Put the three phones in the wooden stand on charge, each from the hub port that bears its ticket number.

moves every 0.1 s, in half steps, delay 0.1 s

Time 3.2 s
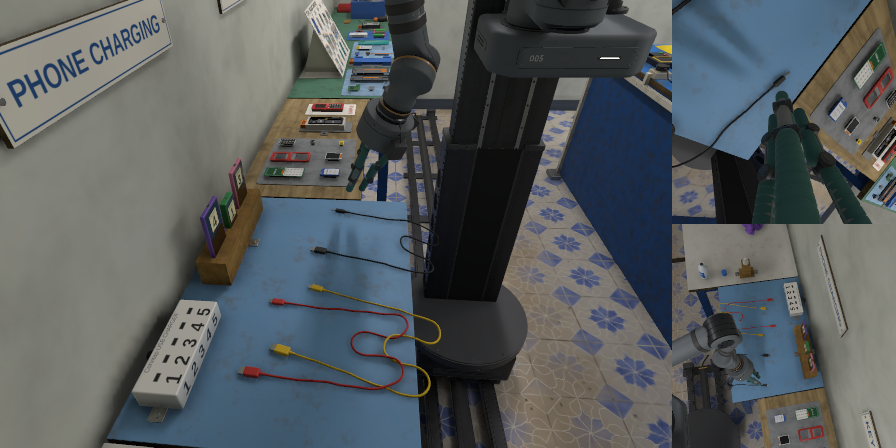C538 R506626447460588526409460495022e527503426

R497516488547438525500e548594451
R502514486546438525500
R502514486542442523500
R501512488534450518500
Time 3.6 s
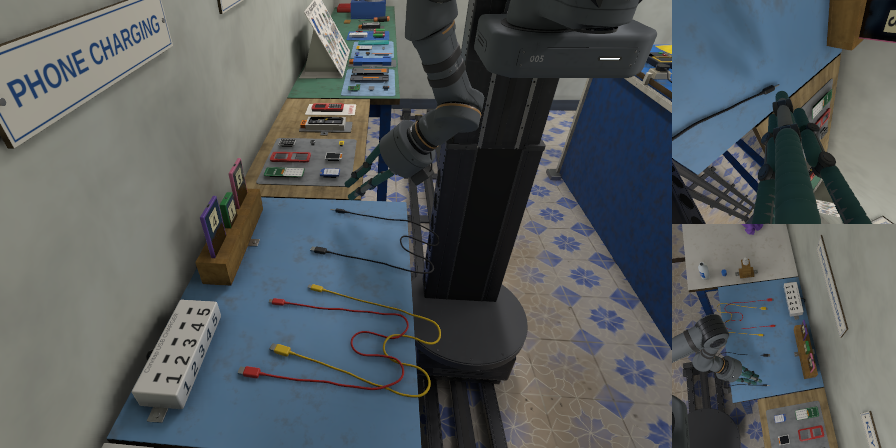C538 R507629445436571528427455448022e534518421

R501510492527462515500
R503506494517474510500
hold
hold
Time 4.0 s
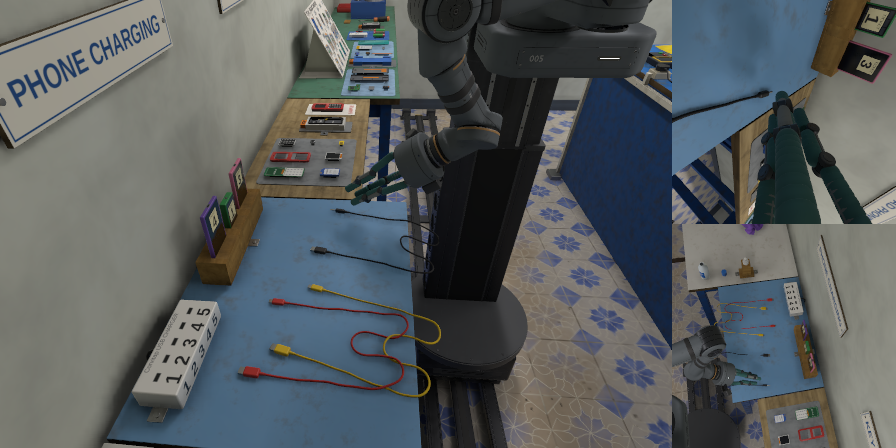C538 R507631444424561522447460425022e539532423

hold
hold
R493508505
R487520513
